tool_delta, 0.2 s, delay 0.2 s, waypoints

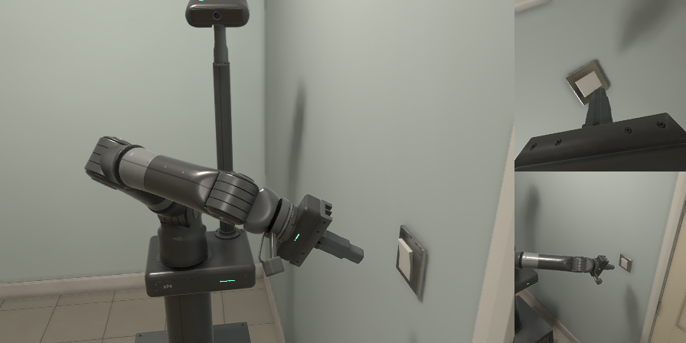R 158 413 682, 90 44 -5, -42 88 20, 0. Camera 1614, 0 36 93, 100 1 0

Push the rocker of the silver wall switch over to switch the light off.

R499495509504500500501
